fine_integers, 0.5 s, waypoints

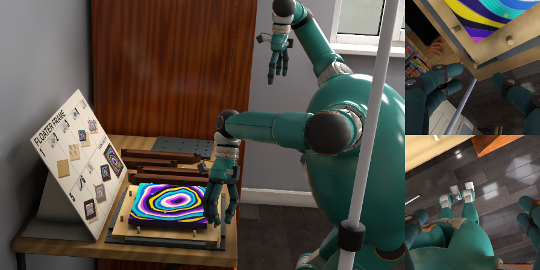R 281 -177 283, 0 0 -100, -17 -99 0, 113, tips 0 -65 145, 12 64 147, -12 65 146. L 325 466 74, -4 40 -91, -48 -81 -34, 36, tips 0 34 146, 12 -19 147, -12 -20 147. Base. Camera 123 1587 736, 21 -91 -36, -97 -24 5
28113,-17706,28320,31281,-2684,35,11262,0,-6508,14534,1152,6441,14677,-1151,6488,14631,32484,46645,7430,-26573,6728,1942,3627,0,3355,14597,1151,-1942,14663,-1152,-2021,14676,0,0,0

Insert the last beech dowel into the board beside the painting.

28093,-17692,28327,31282,-2685,33,11239,0,-6525,14530,1151,6388,14655,-1151,6493,14624,32229,46787,6823,-26012,6611,2277,1791,0,1818,14603,1152,-1534,14662,-1151,-1549,14677,-6,5,0
